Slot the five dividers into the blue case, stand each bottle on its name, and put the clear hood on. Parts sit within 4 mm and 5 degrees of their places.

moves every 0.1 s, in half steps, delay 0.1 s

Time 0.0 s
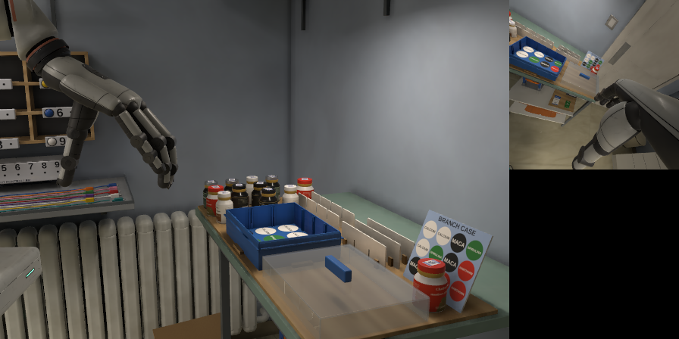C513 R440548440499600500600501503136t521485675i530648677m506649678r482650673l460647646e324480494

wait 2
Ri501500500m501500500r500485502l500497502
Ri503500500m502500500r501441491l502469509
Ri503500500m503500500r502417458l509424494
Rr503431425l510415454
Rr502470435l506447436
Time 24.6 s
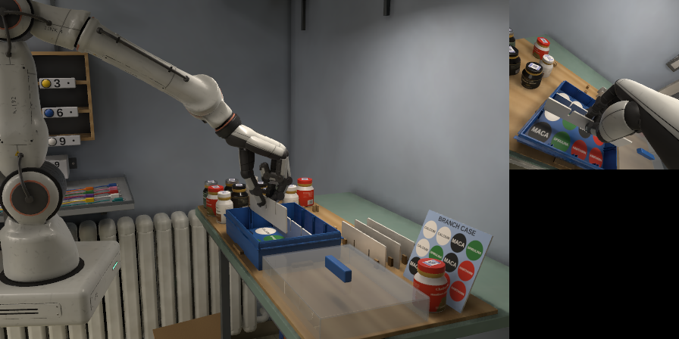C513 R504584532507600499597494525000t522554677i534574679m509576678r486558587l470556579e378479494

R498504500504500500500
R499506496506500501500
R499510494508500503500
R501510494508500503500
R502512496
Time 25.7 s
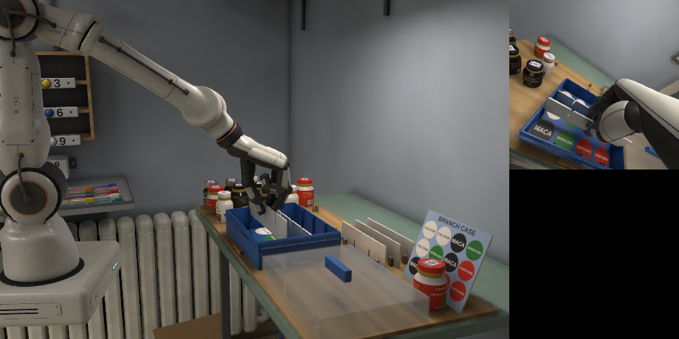C513 R504589532505600504597494525000t522554677i534574679m509576678r486558587l470556579e381479495

R498508500
R498516500
R500526498
R500530498
R500530498
R498526500
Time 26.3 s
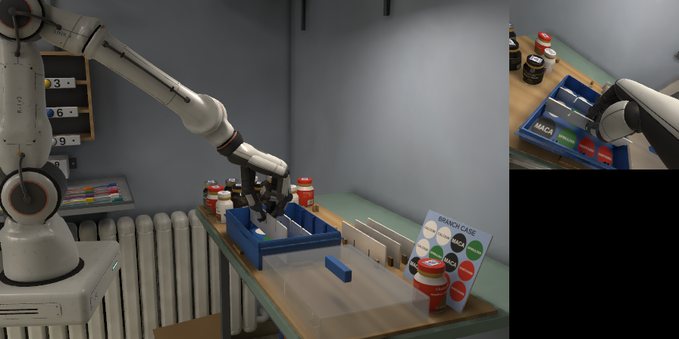C513 R504594532505600504597494525000t522554677i534574679m509576678r486558587l470556579e384479496

R498522498t500504499
R498514498
R498510498
R498506500t500503499m500499500
Rt500501500i500499500
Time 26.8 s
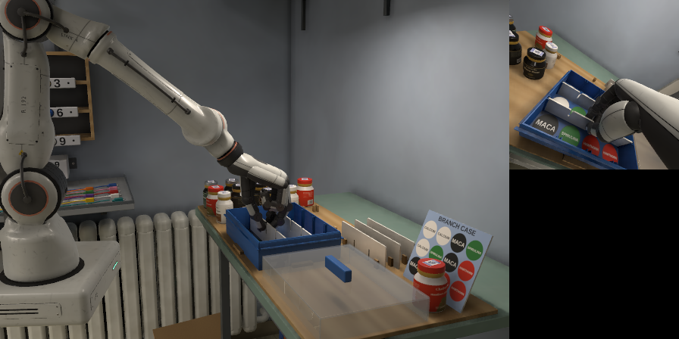C513 R504600532505600504597494525000t521554677i534574679m509576678r486558587l470556579e387479496

Rt500499500i500501500m500501500
Rt500498500i500502500m500502500
Rt500498500i500502500m500503500
Rt500497500i500503500m500503500
Rt500495500i500508500m500505500r500500502l500500501
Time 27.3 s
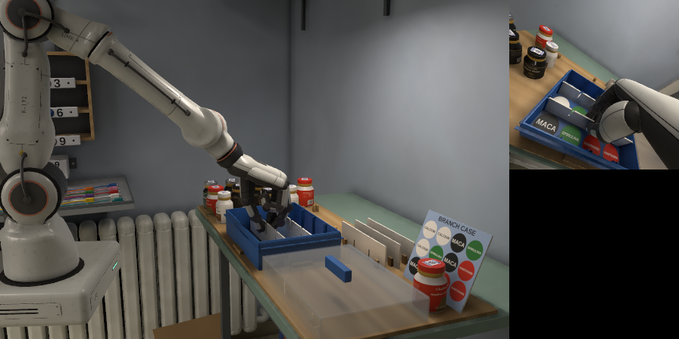C513 R503600532505600504597494525004t521552677i534576679m509578678r486558587l470556579e387479496

R500498498t500497500i500508500m500505500r500500503l500500502
Rl500500502
Rr500500503l500500502
Rr500500503l500500502
Rr500500503l500500502
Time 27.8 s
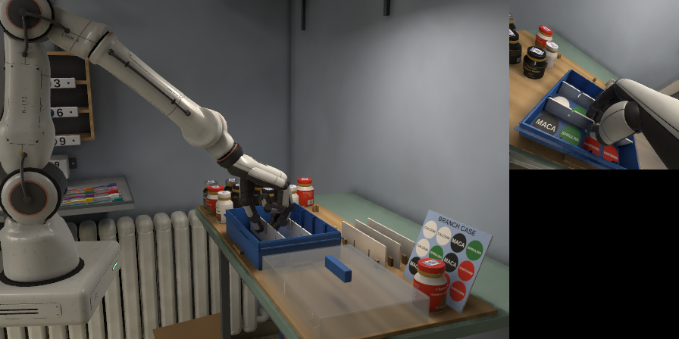C513 R504600532505600504597494525015t521548677i534584679m509584678r486557591l469556581e387479496

Rl501500502
hold
Rl501499501
R498496500
R498486500
R500470498m500501500
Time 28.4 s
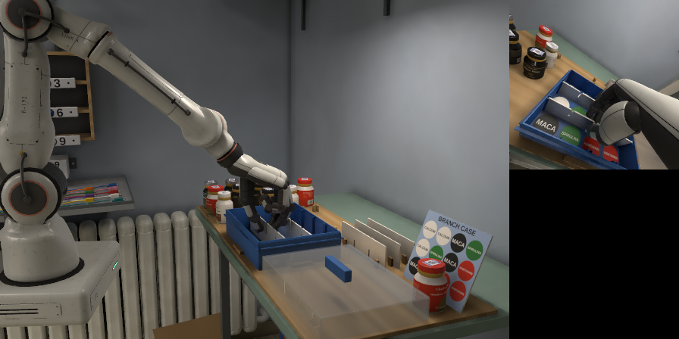C513 R503600532505600504597494525015t521548677i534585679m509584678r486557594l470555584e387479496

R513448496
R529436494
R562456488500498502500
R591488481498496504500
R607504479
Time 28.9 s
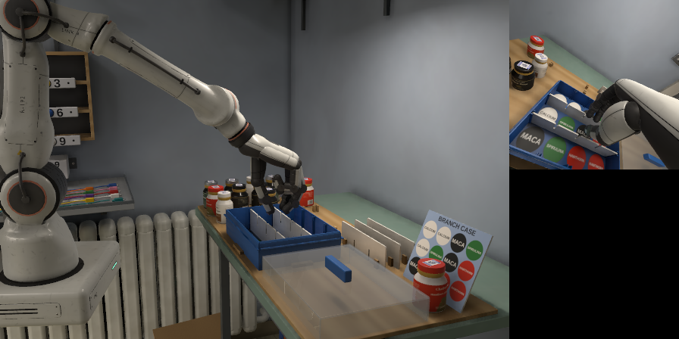C513 R513588530504600504596495526015t521548677i534585679m509585678r486557594l470555584e387479496

R605504479498498502500
R606502477498498500500
R606504477498498500500
R605504479
R607502479498498498500
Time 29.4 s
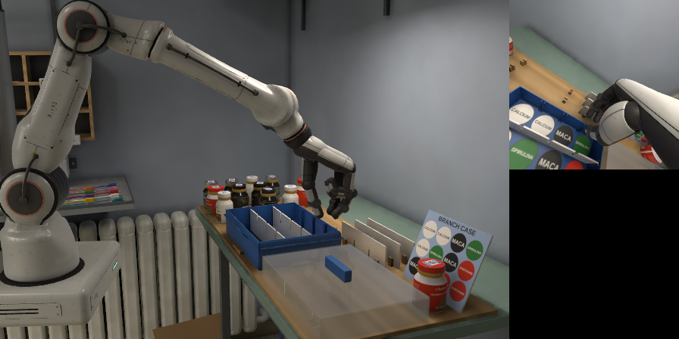C513 R542590524500600502596499528015t521548677i534585679m509585678r486557594l470555584e414485498

R605502479498498498500
R601502480498498500500
R591502481
R575502483500498498500
R550500490
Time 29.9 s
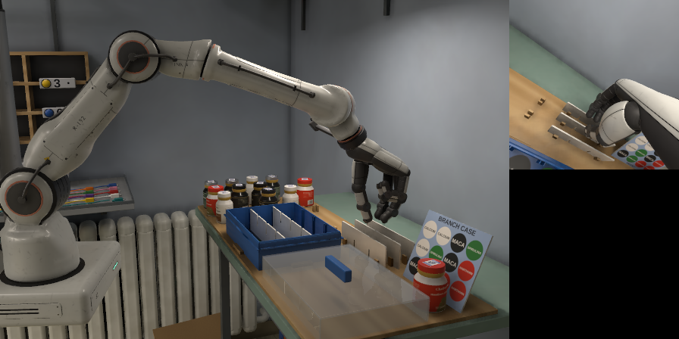C513 R569591519498600500595502530015t521548677i534585679m509585678r486557594l470555584e438500498

R529498494
R512498498
hold
hold
hold
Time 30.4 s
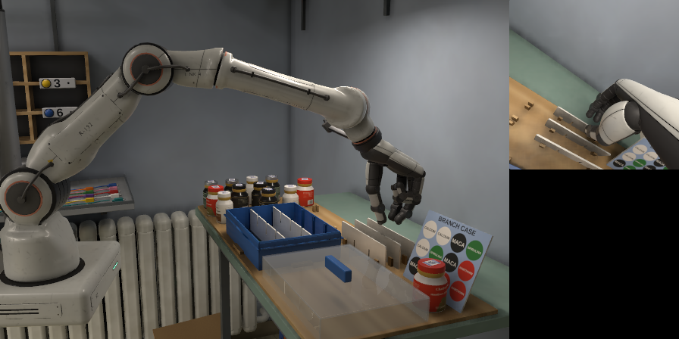C513 R575592518499600501595501531015t521548677i534585679m509585678r486557594l470555584e444506498

hold
hold
R500508500
R502518500
R502534500
R500540500
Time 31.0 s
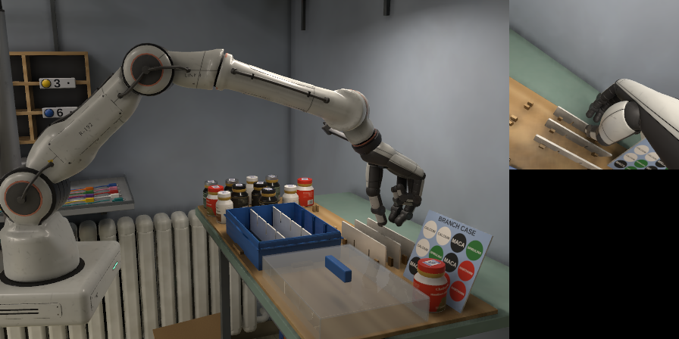C513 R575594518499600500595500531015t521548677i534585679m509585678r486557594l470555584e445506498

R498534500
R498522500
hold
R498500500
hold
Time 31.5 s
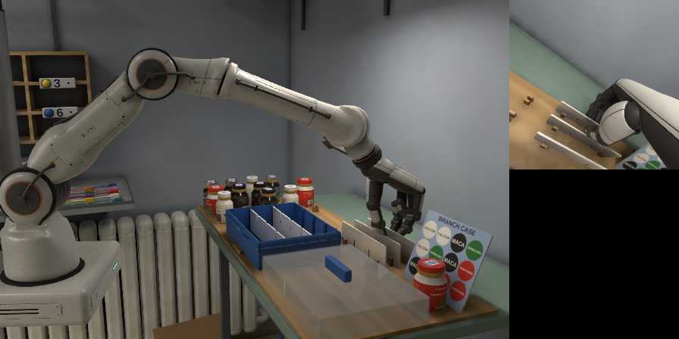C513 R576601519499600500595500531015t521548677i534585679m509585678r486557594l470555584e447508498

Rt500506500i500493500m500494500
hold
Rt500506499i500492499m500494499
Rt500506499i499494499m500494499
R498490500t500505500m500494500
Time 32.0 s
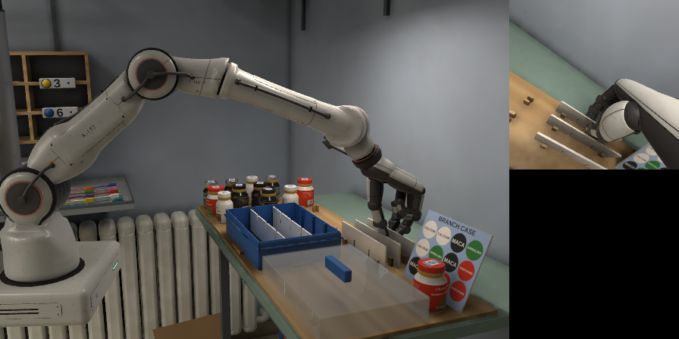C513 R576601519500600500595500531003t521554677i534578679m509579678r486557594l470555584e447508498

R498478500t501500500i499499500m500499500
R498452500498498500500t501502499i499498499r500500498l500500499
R498424498i500498499r500500497l500501497
R492410501500496500500t500506498i500496499m500498499r500500496
R481414506500492500500t500505499l500501497
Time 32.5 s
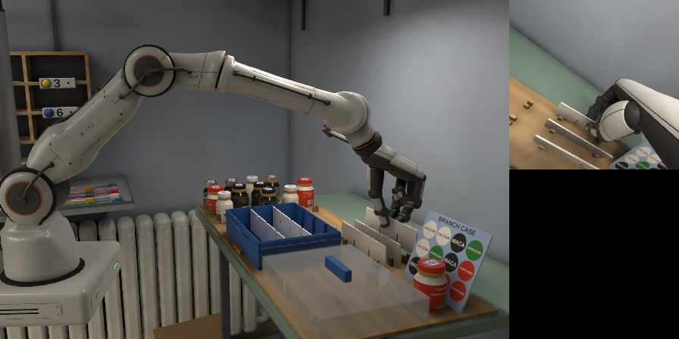C513 R576592519500600500595500532001t521554677i533576678m509577678r486557592l470555583e445506498

R468434512500484500500
R455464519500472498500m499497499r500501498
R447488520502464498500
R441498521502462500500
R439498523502460500500
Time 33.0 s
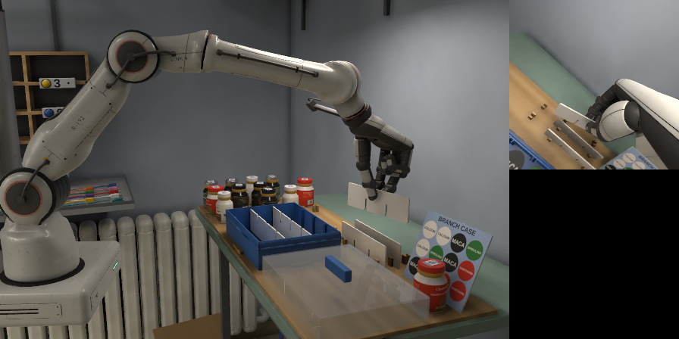C513 R567578523502600500587499549000t521555677i534575678m509577678r486558588l469557580e437499497

R438500525502462500500
R439500523502462500500
R439500523500462500500
R439500523500462500500
R439500523502460500500
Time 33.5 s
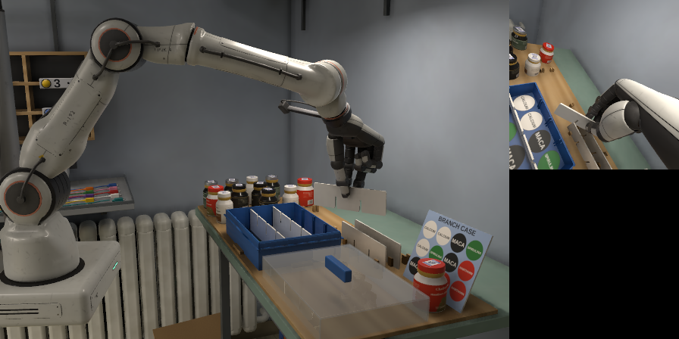C513 R551577529504600501564497577000t521555677i534575678m509577678r486558588l469557580e430494496

R439500523502460500500
R439502523502462500500
R438500525502462500500
R439500523502462502500
R439500523500462502500
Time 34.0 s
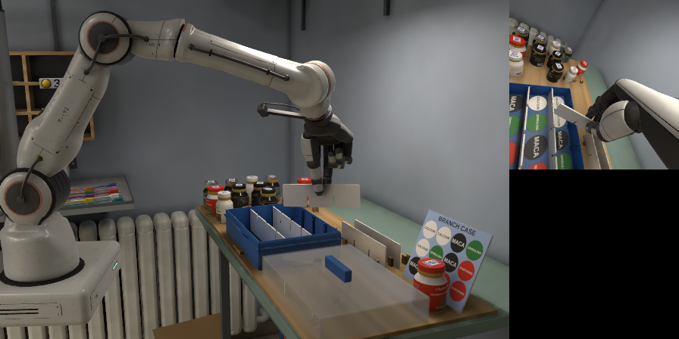C513 R535577536506600503532495595000t521555677i534575678m509577678r486558588l469557580e425491497

R439502523500460500500
R438502525500460500500
R439502523500462502500
R439498523502462502500
R441500523502464502500
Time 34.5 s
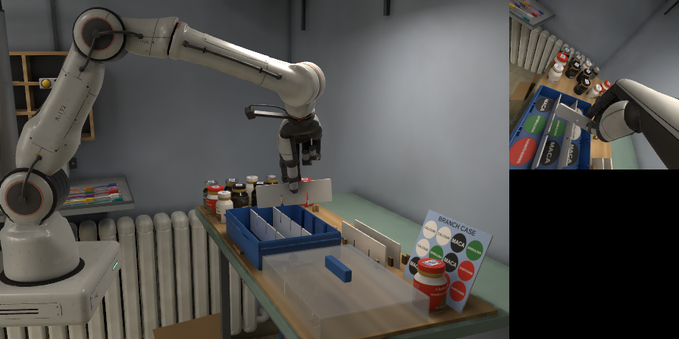C513 R519577543506600505497496600000t521555677i534575678m509577678r486558588l469557580e422489498

R449502520500468502500
R462502513500472502500
R473504509500480502500
R481508506500490502500
R488510502
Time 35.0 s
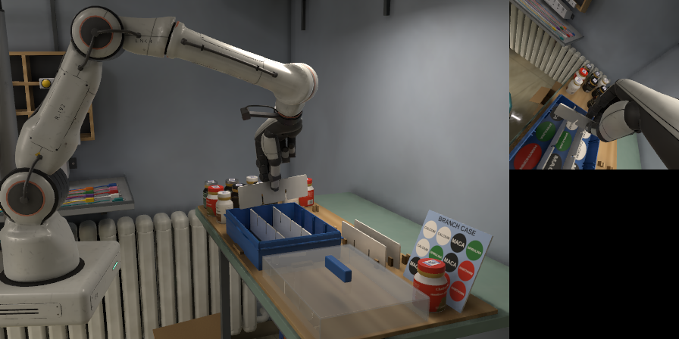C513 R508578547505600507470495595000t521555677i534575678m509577678r486558588l469557580e420488500

hold
hold
hold
hold
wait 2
R496504498502506500500
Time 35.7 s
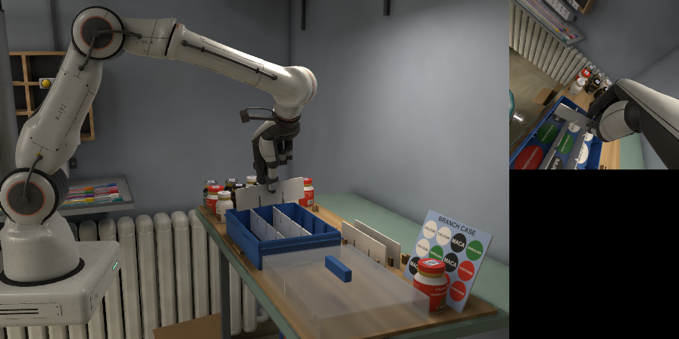C513 R506579548504600507469495595000t521555677i534575678m509577678r486558588l469557580e420488500

R494510497502512502500
R494514497502510502500
R496516501
R496516503500500498500
R496512503
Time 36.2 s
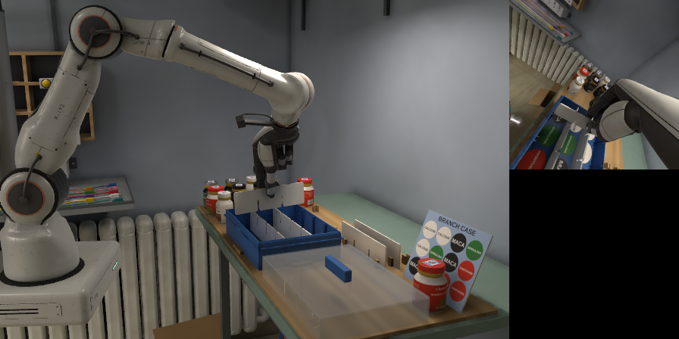C513 R506582548503600507475494596000t521555677i534575678m509577678r486558588l469557580e420488500

R494506499
R493502495500500500500
R497502496500500504500
R502506498497500506500
R506508501497500508500
